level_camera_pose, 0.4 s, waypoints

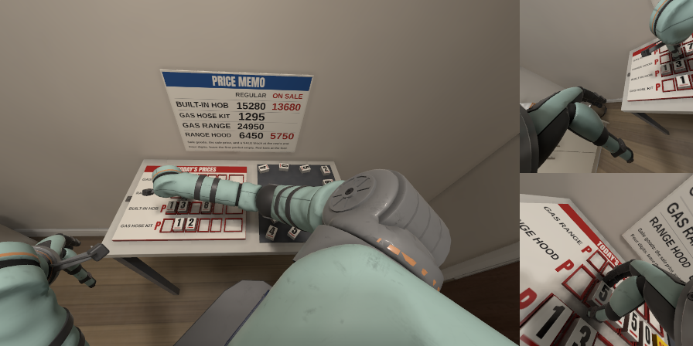R -242 603 423, 0 100 0, -2 0 100, 49, tips 13 8 105, 18 70 105, 4 70 105. L -326 413 114, 0 100 0, 73 0 -69, 81, tips 13 10 103, 18 -89 104, 3 -90 105. Base. Head -47 47. Camera 631, 4 76 65, 100 -5 0
R439651356500600500498500600049t500500500i500500500m500500500 L418603278500600500573500431081t500500500i500500500m500500500 B500500500 E500500

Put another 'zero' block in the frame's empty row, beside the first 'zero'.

R443643356500600500497500600047t500502500i500498500m500498500
